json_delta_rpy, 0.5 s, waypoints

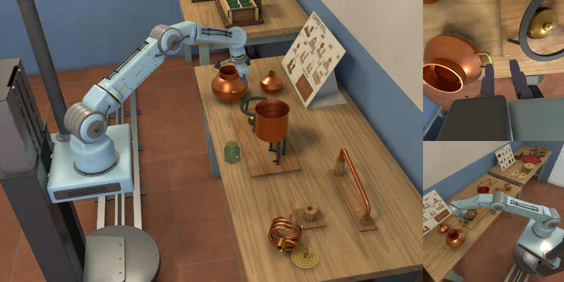R 674 354 144, 14 1 -99, 8 -100 0, 26. Base. Camera 336 -1336 1176, 9 78 -62, 99 -15 -6

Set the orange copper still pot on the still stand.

{"arm": {"position": {"x": -28.2, "y": 93.1, "z": 7.4}, "rotation": {"roll": 0.8, "pitch": -6.9, "yaw": 3.5}}}
